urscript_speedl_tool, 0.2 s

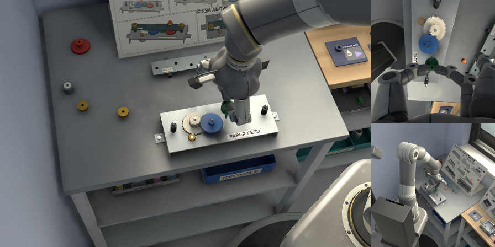R 129 911 561, -1 100 4, -32 -5 95, 8, tips 0 -19 158, 30 100 173, 0 13 161, -30 100 174. Base. Camera 1004, 3 87 49, 100 -4 0

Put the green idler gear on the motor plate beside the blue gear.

speedl(in_tool([0.008, -0.001, 0.036, -0.12, 0.00, 0.00]), a=5)
rq_move(255)
set_thumb([0.000, 0.000, 0.000])
set_index([0.000, 0.000, 0.000])
set_middle([0.000, 0.000, 0.000])
set_ring([0.000, 0.000, 0.000])
set_base([0.000, 0.000, 0.00])
